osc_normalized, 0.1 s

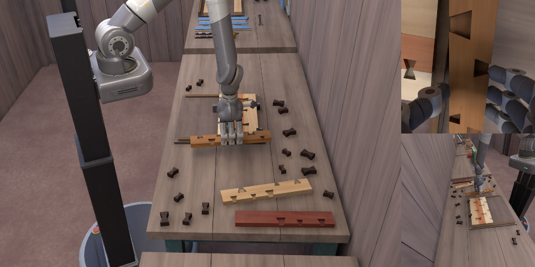R 420 -171 71, 1 0 -100, -28 -96 0, 46, tips 0 -35 175, 30 34 178, 0 34 178, -30 34 178. Base. Camera -101 -1385 1077, 25 76 -60, 94 -34 -4

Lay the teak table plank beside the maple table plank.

[-0.007, 0.137, 0.020, 0.001, -0.010, 0.205, 0.58, 0.000, 0.000, 0.000, 0.000, 0.000, 0.000, 0.000, 0.000, 0.000, 0.000, 0.000, 0.000, 0.000, 0.000, 0.000]
